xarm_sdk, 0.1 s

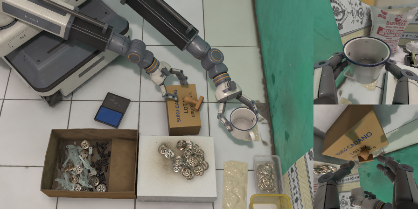R 631 167 166, 64 30 -71, -31 94 12, 52, tips 0 -35 146, 12 34 147, -12 34 147. L 907 183 280, 92 -35 -19, -37 -92 -8, 74, tips 0 47 145, 12 -44 147, -12 -44 147. Camera 1048 -353 1388, -32 30 -90, 69 72 0
right.set_servo_cartesian([630.8, 167.1, 166.1, 170.5, 44.3, -168.4])
right.set_gripper_position(349)
right.move_thumb(0.0, -35.0, 145.7)
right.move_index(11.5, 33.8, 146.7)
right.move_middle(-11.5, 33.8, 146.7)
left.set_servo_cartesian([906.8, 182.9, 279.9, -157.3, -78.1, -44.3])
left.set_gripper_position(497)
left.move_thumb(0.0, 46.6, 145.5)
left.move_index(11.5, -44.2, 146.7)
left.move_middle(-11.5, -44.1, 146.7)

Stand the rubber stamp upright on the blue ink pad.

right.set_servo_cartesian([633.0, 168.2, 162.6, 170.5, 44.3, -168.4])
right.set_gripper_position(350)
right.move_thumb(0.0, -35.3, 145.8)
right.move_index(11.5, 34.2, 146.7)
right.move_middle(-11.5, 34.2, 146.7)
left.set_servo_cartesian([906.8, 183.1, 280.1, -157.3, -78.1, -44.3])
left.set_gripper_position(397)
left.move_thumb(0.0, 19.4, 140.8)
left.move_index(11.5, -22.1, 143.8)
left.move_middle(-11.5, -22.0, 143.8)
